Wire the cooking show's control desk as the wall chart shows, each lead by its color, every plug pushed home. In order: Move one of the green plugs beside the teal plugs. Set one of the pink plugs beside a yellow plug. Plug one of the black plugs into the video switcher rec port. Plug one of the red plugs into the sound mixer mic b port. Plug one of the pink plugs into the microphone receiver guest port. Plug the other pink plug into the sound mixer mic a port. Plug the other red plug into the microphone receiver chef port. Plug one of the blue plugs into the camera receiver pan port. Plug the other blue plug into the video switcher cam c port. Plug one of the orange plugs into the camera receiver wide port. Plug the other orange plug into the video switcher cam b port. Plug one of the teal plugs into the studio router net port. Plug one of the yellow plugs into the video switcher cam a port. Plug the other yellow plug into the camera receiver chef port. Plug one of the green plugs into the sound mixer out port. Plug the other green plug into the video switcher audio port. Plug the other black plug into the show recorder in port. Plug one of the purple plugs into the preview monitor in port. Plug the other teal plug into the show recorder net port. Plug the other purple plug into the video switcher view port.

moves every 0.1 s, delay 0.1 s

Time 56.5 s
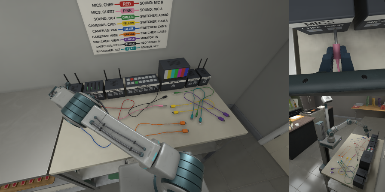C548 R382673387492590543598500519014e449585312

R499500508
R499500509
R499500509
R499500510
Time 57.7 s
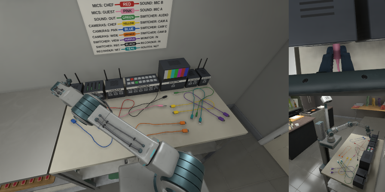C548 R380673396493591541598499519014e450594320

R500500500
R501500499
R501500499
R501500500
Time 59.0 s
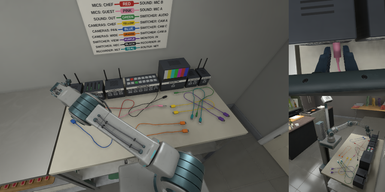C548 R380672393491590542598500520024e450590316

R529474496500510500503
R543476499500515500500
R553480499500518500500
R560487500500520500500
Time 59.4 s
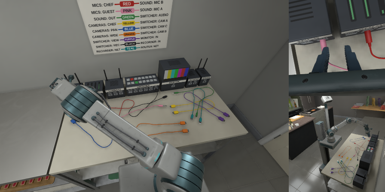C548 R392662392497590543600500506031e453575311

R564493500500522500500
R567497500499523499500
R567499500499522499500
R567501500500522499500
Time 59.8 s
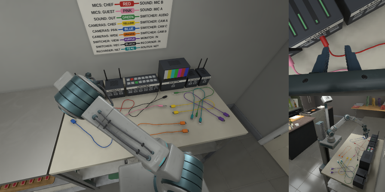C548 R419658392511590542597501474031e459562306

R566502500500522500500
R565502500500522500500
R566502500500522499500
R566502500499521499500
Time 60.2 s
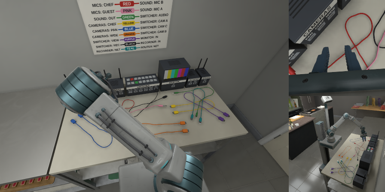C548 R448658392523590536583501445031e464556305

R566502500499521500500
R566502500500521500500
R565501500500521500500
R564501500500521500500
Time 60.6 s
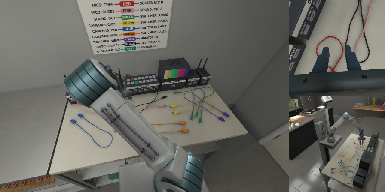C548 R476660392533591526562500421031e469552309

R564502500500522500500
R564503499500522500500
R563504499500522500500
R556509500500522500500
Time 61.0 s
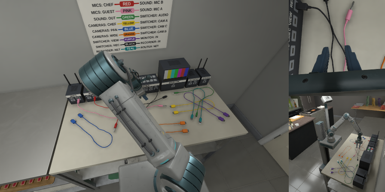C548 R504660393540591514533500406031e475552317

R545515500500523500500
R527517500499519499500
R512515500500513499500
R503509499500506500500
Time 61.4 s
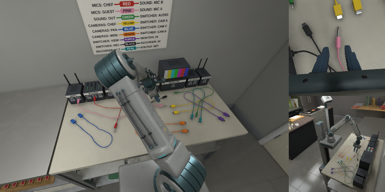C548 R523666393542591500501500400031e479557328

hold
hold
R502506500500500500497
R504514500
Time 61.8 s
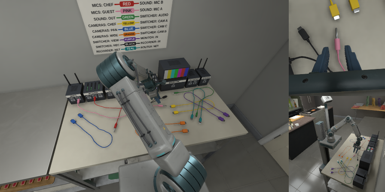C548 R524668393542591498496500400031e479560330

R507523499
R507528499
R505525499
R504518500
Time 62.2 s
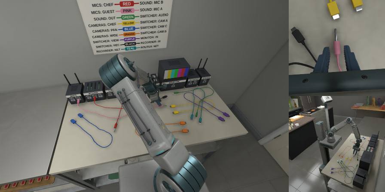C548 R527677393542591498495500400028e479565334

R502511500
R501506500
R500502500
R500500500500501500500
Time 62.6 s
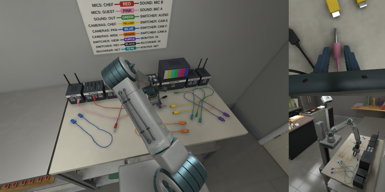C548 R528683393542591498495500400028e479568337

R500500500500501500472
R500500500
hold
hold
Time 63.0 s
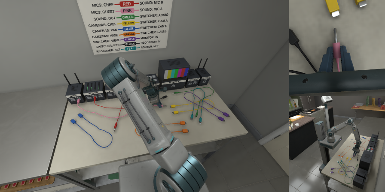C548 R528683393542591497495500400014e479568337

R500499500
R500494500
R500487500
R500479500
R500475499
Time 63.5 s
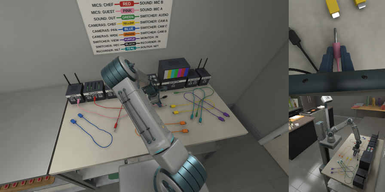C548 R528680393542591498495500400014e479567336

R500478500
R500484500
R500491500
R501497500
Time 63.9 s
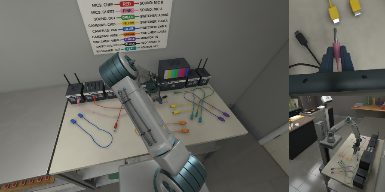C548 R528671393542591498495500400014e480561332

hold
hold
R497499501500495500500
R495498503500489500500
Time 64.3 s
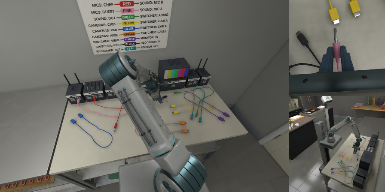C548 R528671393542591497495500400014e480561332

R492497504500482500500
R489497506500476500500
R486496507500473500500
R486496507500471500500
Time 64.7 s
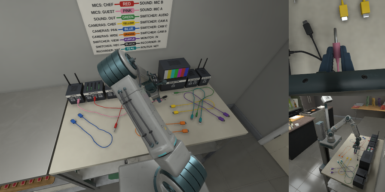C548 R524670394542591508520500402014e480557329

R486496507500470500500
R486496507500470500500
R485496507500470500500
R484496507500470500500
